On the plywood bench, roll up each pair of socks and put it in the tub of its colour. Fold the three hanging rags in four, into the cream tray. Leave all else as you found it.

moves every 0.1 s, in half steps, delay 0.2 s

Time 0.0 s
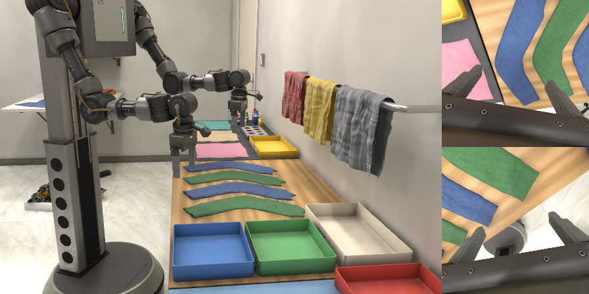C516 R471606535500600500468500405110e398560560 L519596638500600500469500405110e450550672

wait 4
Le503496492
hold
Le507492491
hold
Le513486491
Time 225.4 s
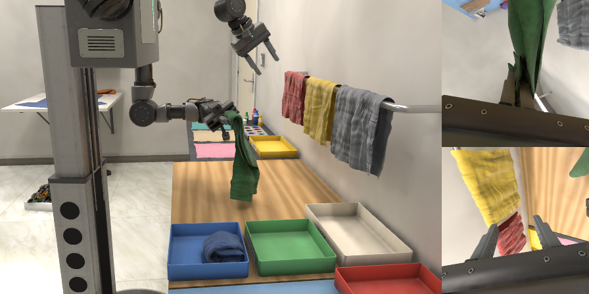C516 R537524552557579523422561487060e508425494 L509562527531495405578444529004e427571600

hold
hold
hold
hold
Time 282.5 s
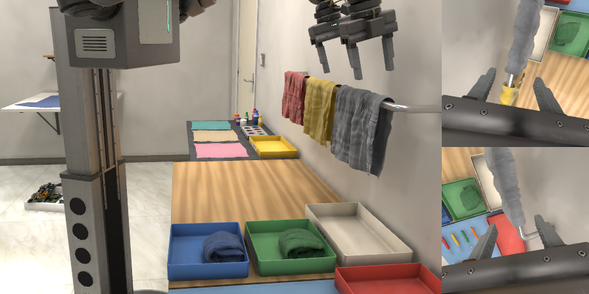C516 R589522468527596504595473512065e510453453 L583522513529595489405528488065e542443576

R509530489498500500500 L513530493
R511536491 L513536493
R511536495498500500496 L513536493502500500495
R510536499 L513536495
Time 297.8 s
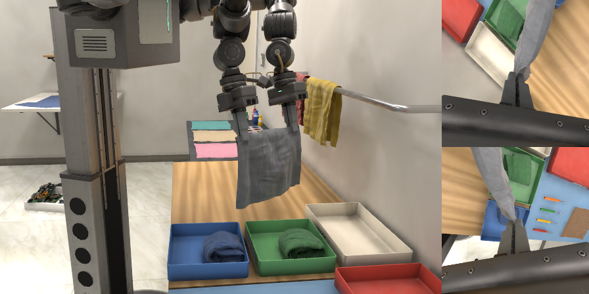C516 R515565479518595475556469423002e511462450 L552565506518595475444530577002e547466574

R500500504 B500500546
R501500508498500500500 L501500508 B500500560
B500500566
B500500565
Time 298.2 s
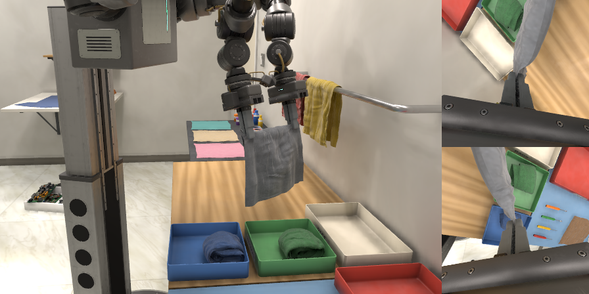C516 R521565490521595478564469430002e521462462 L555565521521595478436530570002e543466589

B500500556
B500500543
B500500526
hold
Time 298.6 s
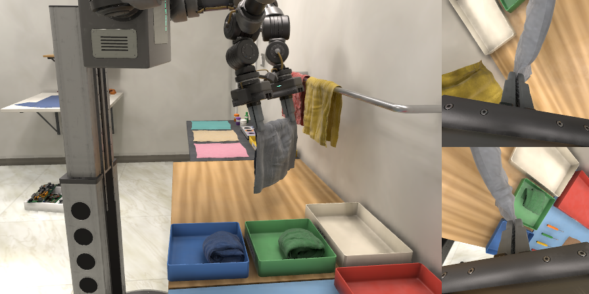C516 R529565509525595481575469442002e533462480 L556565545524595481425531559002e533466609

R501500494 L501500494
R500500496
hold
hold
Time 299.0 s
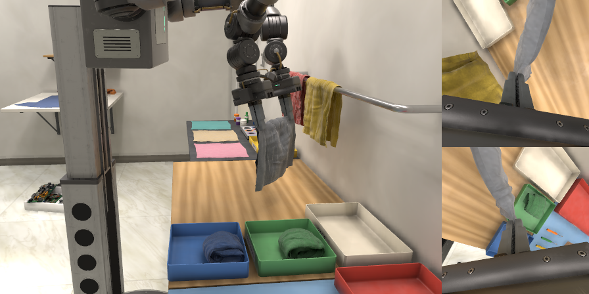C516 R529565510525595481576469443002e534462481 L556565546524595482424530558002e532466610

hold
hold
hold
hold
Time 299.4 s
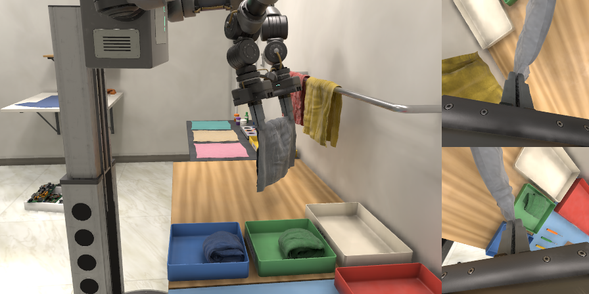C516 R529565510525595481576469443002e534462481 L556565546524595482424530558002e532466610

hold
hold
hold
hold
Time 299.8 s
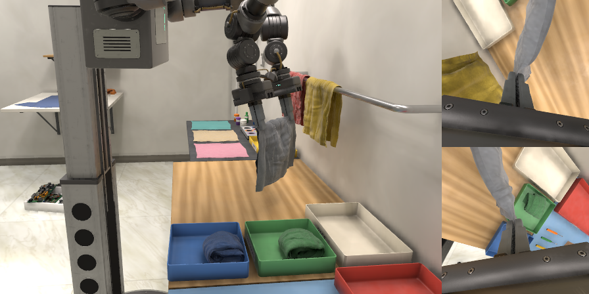C516 R529565510525595481576469443002e534462481 L556565546524595482424530558002e532466610

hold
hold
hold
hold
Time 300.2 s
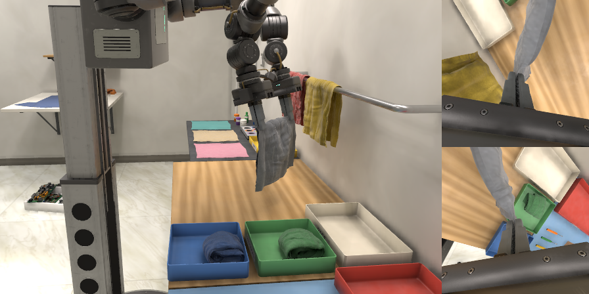C516 R529565510525595481576469443002e534462481 L556565546524595482424530558002e532466610

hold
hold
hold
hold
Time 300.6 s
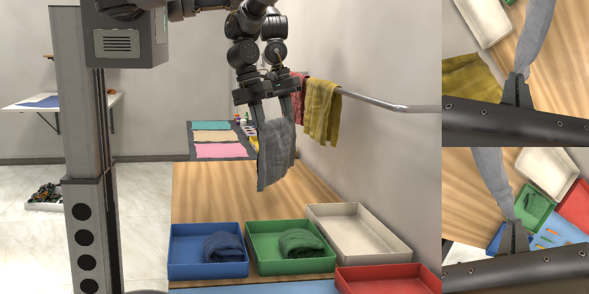C516 R529565510525595481576469443002e534462481 L556565546524595482424530558002e532466610

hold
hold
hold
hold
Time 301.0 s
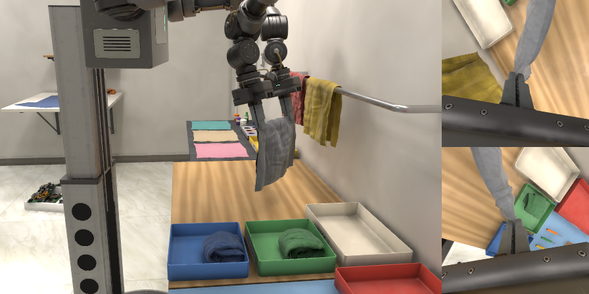C516 R529565510525595481576469443002e534462481 L556565546524595482424530558002e532466610

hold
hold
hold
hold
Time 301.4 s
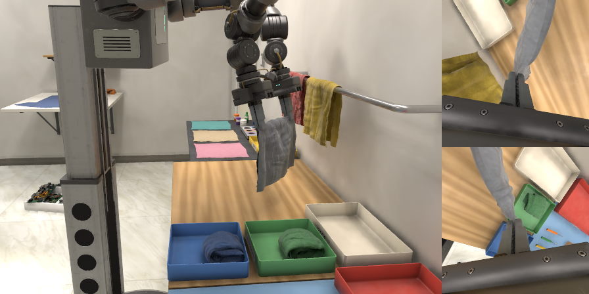C516 R529565510525595481576469443002e534462481 L556565546524595482424530558002e532466610

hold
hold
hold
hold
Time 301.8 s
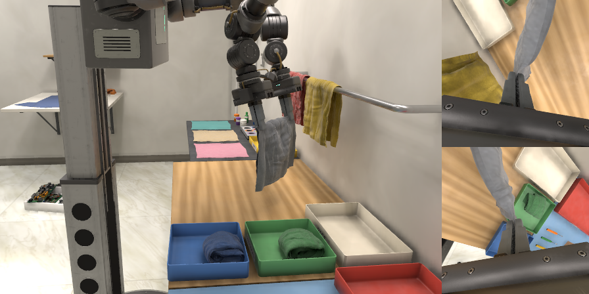C516 R529565510525595481576469443002e534462481 L556565546524595482424530558002e532466610

R500508500 L500508500
R500516498 L500516498
R502528498 L502528498
R502536498 L504536498
R502540498 L502542500
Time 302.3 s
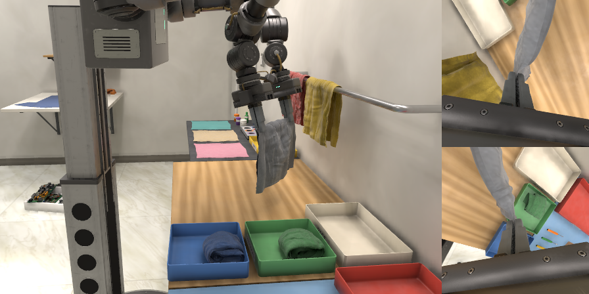C516 R529568509525595481576469443002e534464481 L556568545524595482424530558002e532468609

R502540498 L502540500
R500540498 L500540500
R500540500 L500538498
R498540500 L498540500
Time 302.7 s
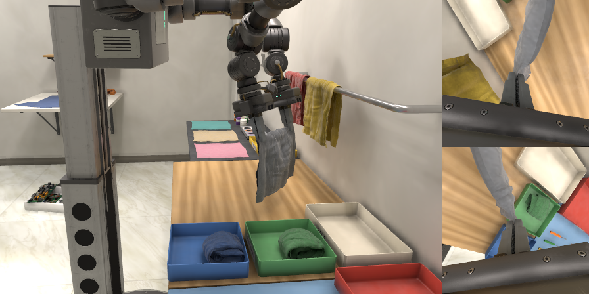C516 R530576509525595481576469443002e535471481 L557576545524595482424530558002e533474608

R500538500 L500538500
R496538502 L498540502e500526498
R495538506e499530512 L494540503e498528496
R489540507 L489540507e498528500
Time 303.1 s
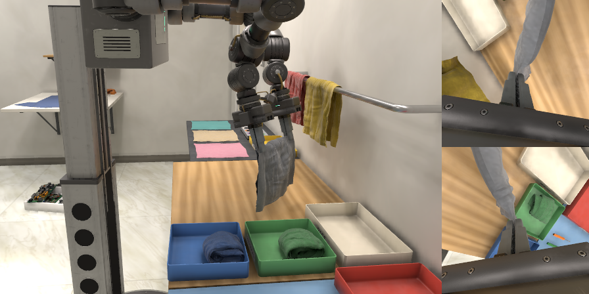C516 R530583509525595481576469443002e535478482 L557583545524595482424530558002e533480607

R487536511 L485536511e497528506
R481538514 L483536514e497528508
R481532514 L481532514e497524510
R479528514 L478528516498500500500
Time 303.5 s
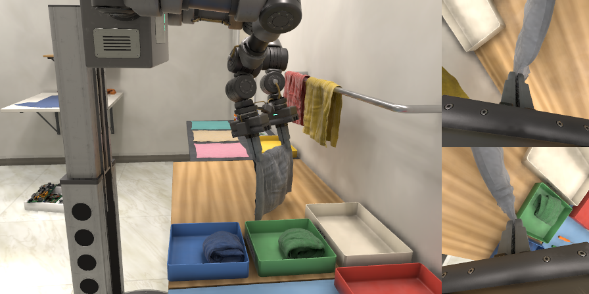C516 R527591511525595481576469443002e534485486 L554591547524595482424530558002e532485608

R476524518 L474526518e496528524
R472522519 L474522520e495532534
R470522521 L472522521e493534529
R470524523 L472522521
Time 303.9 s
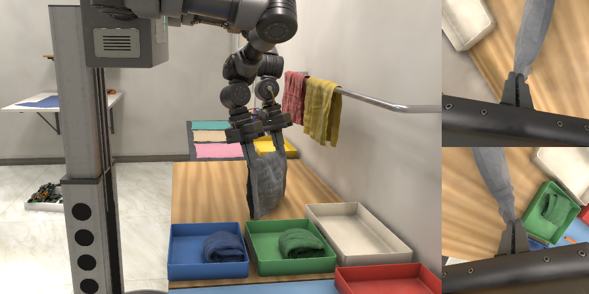C516 R524595514525595481576469443002e533489489 L551595550525595481424531557002e532489611

R474524522 L472524521
R474526520 L474526520
R476526518 L474526520
R474526518 L474526518
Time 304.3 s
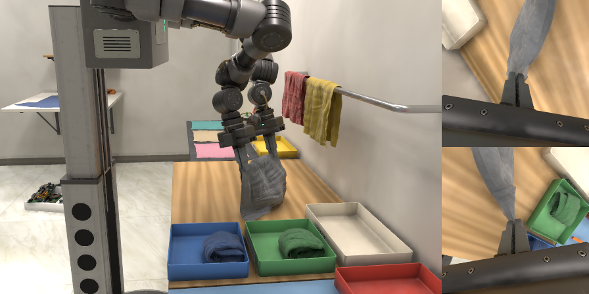C516 R518601518525595481576469443002e531496496 L545600555525595481424531557002e530495617

R474526518 L476526518e490530521
R474526518 L476528518e485540527
R476526518 L474528518e483542527
R476528518e485536515 L476528518e488530521
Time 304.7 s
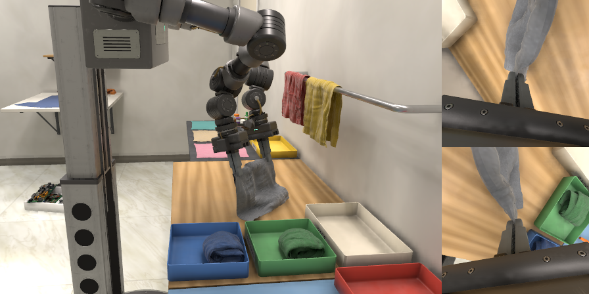C516 R513605521525595481576469443002e529500500 L541605557524595481424531557002e529499619

R476528518e483546504 L476528518
R476528516e482546504 L476528518
R476528518 L476528518
R476528518 L476528518e484532523
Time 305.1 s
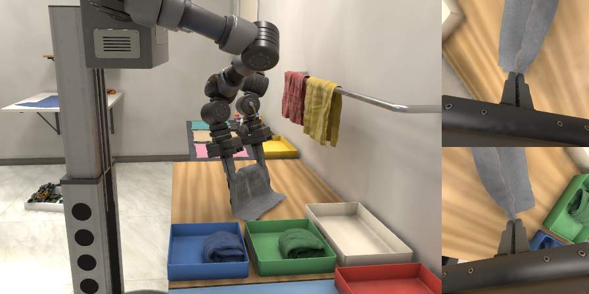C516 R508611525525595481576469443002e525509503 L536611561524595481424531558002e526506624

R476528518 L476528518e477542528
R476528518 L476528518e477538526
R476528518e479536510 L478528518e480530520
R476530518e476544502 L478530516e485524515
